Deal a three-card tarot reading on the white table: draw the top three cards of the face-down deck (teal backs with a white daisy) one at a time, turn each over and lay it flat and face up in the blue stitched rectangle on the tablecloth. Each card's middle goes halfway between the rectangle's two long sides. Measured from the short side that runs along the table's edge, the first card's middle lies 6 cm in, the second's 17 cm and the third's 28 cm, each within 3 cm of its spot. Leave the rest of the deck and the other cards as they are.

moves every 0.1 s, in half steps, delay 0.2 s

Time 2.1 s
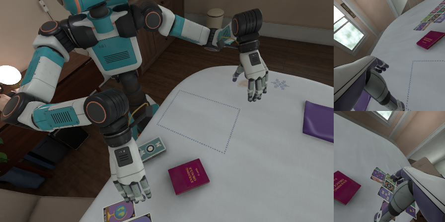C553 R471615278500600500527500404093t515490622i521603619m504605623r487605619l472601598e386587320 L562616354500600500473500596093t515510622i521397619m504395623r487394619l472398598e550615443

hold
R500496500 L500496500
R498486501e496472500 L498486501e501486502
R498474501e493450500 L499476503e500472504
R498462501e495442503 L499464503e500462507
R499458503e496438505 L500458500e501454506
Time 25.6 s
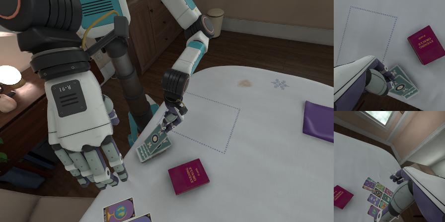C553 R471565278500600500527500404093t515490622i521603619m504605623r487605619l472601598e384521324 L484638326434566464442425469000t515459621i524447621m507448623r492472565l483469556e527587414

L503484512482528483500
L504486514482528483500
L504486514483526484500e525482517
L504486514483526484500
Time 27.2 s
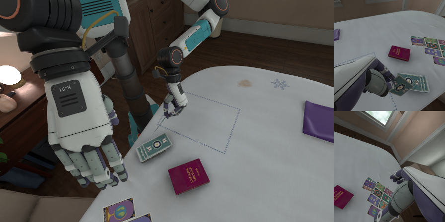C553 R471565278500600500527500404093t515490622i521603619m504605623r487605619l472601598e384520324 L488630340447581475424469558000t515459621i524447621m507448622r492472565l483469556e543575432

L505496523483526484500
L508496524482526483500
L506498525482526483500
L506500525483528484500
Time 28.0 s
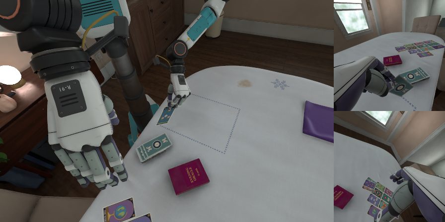C553 R471565278500600500527500404093t515490622i521603619m504605623r487605619l472601598e384521324 L492630350459587472453505588000t515459621i524447621m507448622r492472565l483469556e550564444

L506504525483526484500
L508504524483526484500
L508506524482526483500
L508506524482526483500
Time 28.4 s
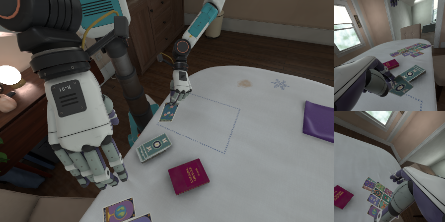C553 R471565278500600500527500404093t515490622i521603619m504605623r487605619l472601598e384521324 L493631355464588469473522594000t515459621i524447621m507448622r492472565l483469556e551560450

L504506521483528484500
L504508518483528484500
L503510517482526483500e492502521
L501510513482526483500e489510523
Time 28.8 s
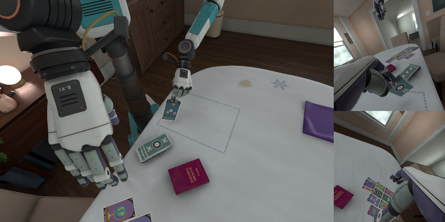C553 R471565278500600500527500404093t515490622i521603619m504605623r487605619l472601598e384521324 L495632360468588464497537593000t515459621i524447621m507448622r492472565l483469556e551557456

L501512509486524485500
L503516508487520487500e492512510
L503518505487520487500e507496484
L503522508486524485500
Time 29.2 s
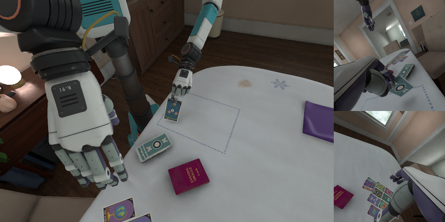C553 R471565278500600500527500404093t515490622i521603619m504605623r487605619l472601598e384521324 L496635363472587459519547586000t515459621i524447621m507448622r492472565l483469556e549559461

L504526514484524486500
L508532524485518491500
L513536532488510496500
L519538538493504500500e501502490
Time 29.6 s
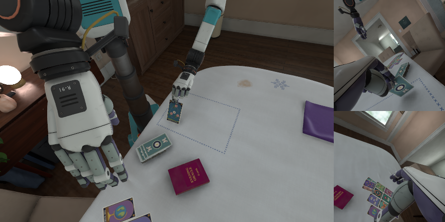C553 R471565278500600500527500404093t515490622i521603619m504605623r487605619l472601598e384520324 L497640365474585454538553576000t515459621i524447621m507448622r492472565l483469556e551558456

L521540538495502503500t500491497i499505498m499505497r500499498e502502487
L521538534e500506488
L517536532e500506488
L515532528e500506488
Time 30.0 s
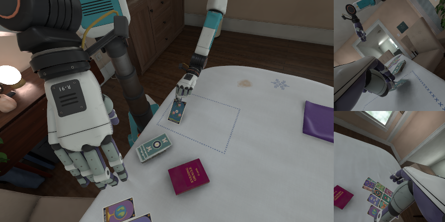C553 R471565278500600500527500404093t515490622i521603619m504605623r487605619l472601598e384520324 L501649373472582450540557571000t515459621i524447621m506448622r492471565l483469556e551559453

L512526523e498508489
L506514513e499504494
hold
L500500500
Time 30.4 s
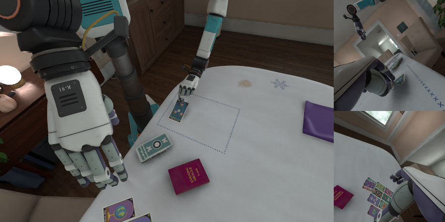C553 R471565278500600500527500404093t515490622i521603619m504605623r487605619l472601598e384520324 L504656379472582450540557571000t515459621i524448620m506448622r492471564l483469556e551560451

L500500500
L501504502t501494498i499503499m500504498r500500499
L503512508t500499500i500501500m500501500
L506520513t500501500i500499500m500499500r499500500l500500499e498510489
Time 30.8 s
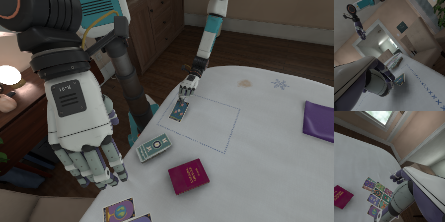C553 R471565278500600500527500404093t515490622i521603619m504605623r487605619l472601598e384520324 L504656379472582450540557571000t515459621i524448620m506448622r492471564l483469556e551560450

L506522513r499500500l499500500e498510485
L506518510t500500499i500499500m500499499r500500499l500500501e498508489
L506510510t500500499i500499500r501500500l501500500e500502496
L506502513t500503500i500496501m500496500l501500501e502498499
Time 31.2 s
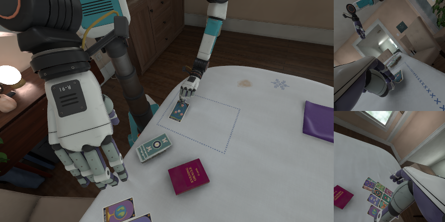C553 R471565278500600500527500404093t515490622i521603619m504605623r487605619l472601598e384521324 L506660381472582450540557571000t515461622i524446621m506446623r491471565l482469556e550562448

L508498516t500507500i500493502m500491500r500500504l500500502
L510496520t500507500r500501506l500501507
L511488521t500504500i500496501m500496500r499499509l500500506
L512480519501498502500t501500500r499498508l500499509
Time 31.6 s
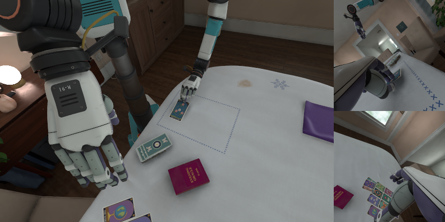C553 R471565278500600500527500404093t515490622i521603619m504605623r487605619l472601598e384521324 L507661384472582450540557571011t514466622i524441622m506440622r492471567l483469557e550562448

L507476512507490507500i500499500r499497506l499499507
L504472507512482511500l499499506e512468504
L501470506516480514500r500499502e514466500
L503468505516482514500l500499502e512468504
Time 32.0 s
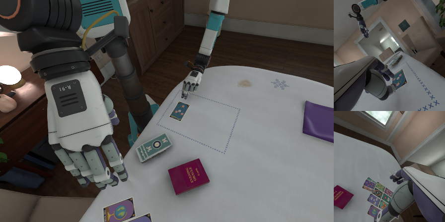C553 R471565278500600500527500404093t515490622i521603619m504605623r487605619l472601598e384521324 L509657388471583452534556576015t515468621i524438623m506437622r491469577l482468567e552558451

L503468505514482515500l500499502e512464504
L502472503513482513500e510470501
L501486502
L501496502501498502500
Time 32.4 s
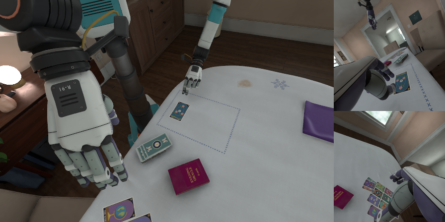C553 R471565278500600500527500404093t515490622i521603619m504605623r487605619l472601598e384520324 L510650389469585457516549585015t515467621i524438623m506438622r491468578l482468570e555550451

hold
hold
L495486484507490507500
L490474469517478516500
L488472465519476519500
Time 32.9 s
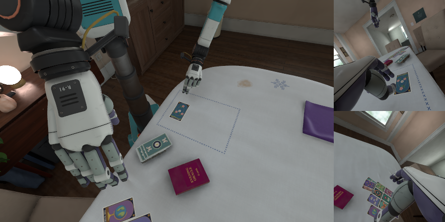C553 R471565278500600500527500404093t515490622i521603619m504605623r487605619l472601598e384521324 L510649389469585458513548587015t515467621i524438623m506438622r491468578l482467570e556548451

L489474467519476519500
L491476466519474519500
L491476466518474517500
L489478467518476517500
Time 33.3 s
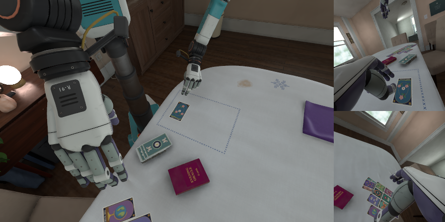C553 R471565278500600500527500404093t515490622i521603619m504605623r487605619l472601598e384521324 L508643382464586464492536593015t515467621i524438623m506438622r491468578l482467570e556544452

L489480467519476519500
L492484468519476519500
L492488468521474518500
L489490467521474518500
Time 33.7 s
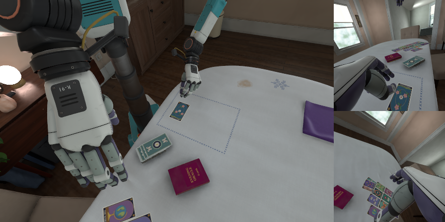C553 R471565278500600500527500404093t515490622i521603619m504605623r487605619l472601598e384521324 L505639374458585468469519593015t515467621i524438623m506438622r491468578l482467570e557543451

L489494467518476517500
L490496469518476517500
L490498469519474519500
L491502466519474519500
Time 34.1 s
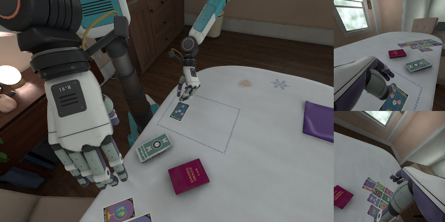C553 R471565278500600500527500404093t515490622i521603619m504605623r487605619l472601598e384521324 L503636367452583472451500587015t515467621i524438623m506438622r491468578l482467570e557545447

L491504466521476518500
L492504468521476518500e498510459
L490504469518474517500
L489504467518474517500
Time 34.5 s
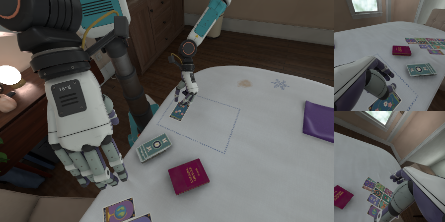C553 R471565278500600500527500404093t515490622i521603619m504605623r487605619l472601598e384521324 L500637359445580475436480574015t515467621i524438623m506438622r491468578l482467570e557548440

L489506467521476518500
L491508466521476518500
L491508466519474519500
L490508469518474517500
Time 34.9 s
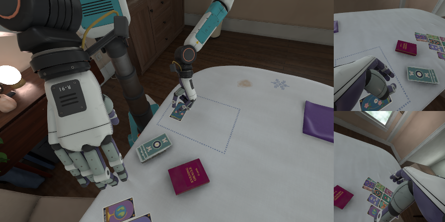C553 R471565278500600500527500404093t515490622i521603619m504605623r487605619l472601598e384521324 L498638352439575475428460556015t515467621i524438623m506438622r491468578l482467570e556551431

L491508470518476517500
L491510470519476519500
L490512473519476519500
L490514473519476516500
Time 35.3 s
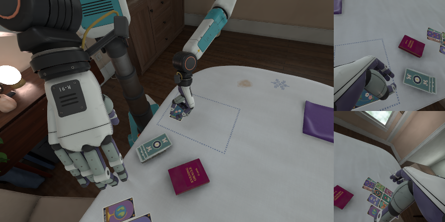C553 R471565278500600500527500404093t515490622i521603619m504605623r487605619l472601598e384521324 L495640345434570473426443535015t515467621i524438623m506438622r491468578l482467570e553554423

L493516474519476516500
L491520475519476519500e485510465
L492526476519474519500
L492532476518474517500
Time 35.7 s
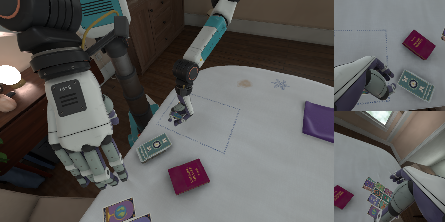C553 R471565278500600500527500404093t515490622i521603619m504605623r487605619l472601598e384521324 L493643338430565470430429511015t515467621i524438623m506438622r491468578l482467570e550557416

L492536479518476517500
L493538481521476518500
L494536483518478517500
L497522488511486510500
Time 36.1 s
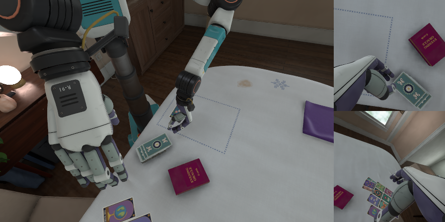C553 R471565278500600500527500404093t515490622i521603619m504605623r487605619l472601598e384521324 L491650333427559465442420488015t515467621i524438623m506438622r491468578l482467570e546562409

hold
hold
hold
hold
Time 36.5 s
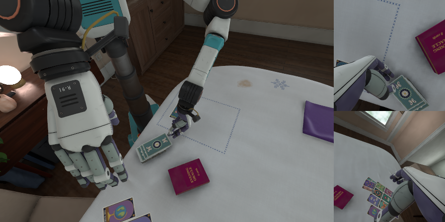C553 R471565278500600500527500404093t515490622i521603619m504605623r487605619l472601598e384521324 L491655330426556462451417474015t515467621i524438623m506438622r491468578l482467570e542565405

L497510499
L493522500
L489524497
L487520494
L483512492
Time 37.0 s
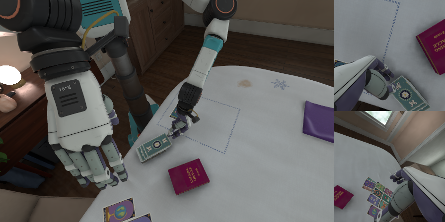C553 R471565278500600500527500404093t515490622i521603619m504605623r487605619l472601598e384521324 L490657330426556462450417474015t515467621i524438623m506438622r491468578l482467570e541567405

L483504492
L490498495
hold
hold
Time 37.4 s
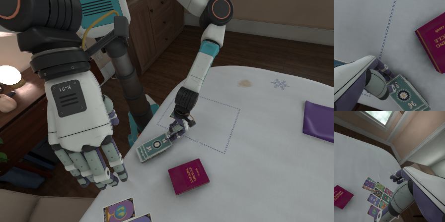C553 R471565278500600500527500404093t515490622i521603619m504605623r487605619l472601598e384521324 L486660328426556462450417474015t515467621i524438623m506438622r491468578l482467570e538569403

hold
Lt500498501i500501500m500502501
Lt500496501i500503500m500504501
Lt500495500m500504500
Lt500495500i500503500m500506500
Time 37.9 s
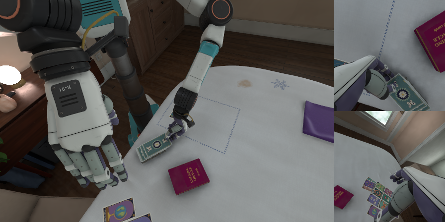C553 R471565278500600500527500404093t515490622i521603619m504605623r487605619l472601598e384521324 L486660328426556462450417474013t515466622i524438623m506439623r491468578l482467570e538569402

Lt500495500i500505499m500506500
Lt500496500i500505499m500505500
Lt500495500i500505499m500504500
Lt500497499i499501500m500502499
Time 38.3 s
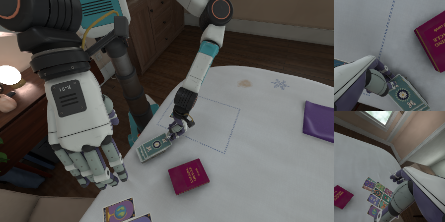C553 R471565278500600500527500404093t515490622i521603619m504605623r487605619l472601598e384521324 L486660328426556462450417474001t515461622i524443622m506445623r491468578l482467570e538569402

Lt501492496i499502499m499504497r500501497l501501499
Lt501488494i499504499m499506497r500501496l501501496
L500494500i499505499m499506497r500501496l502501496
L498480501r500501496l502500496
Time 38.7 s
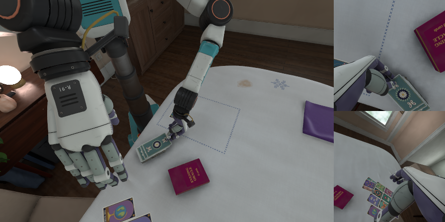C553 R471565278500600500527500404093t515490622i521603619m504605623r487605619l472601598e384521324 L486660328426556462450417474000t515459622i524445621m506446623r491469577l482468569e538569402

L496466498t501489495i499505498m500506497r500501496l502500496e512480497
L491456496501498497500m500506497r500501496l501501496
L487448494503500493500t501489496r500501496l501501496
L483444492504500491500r500501496l500501496
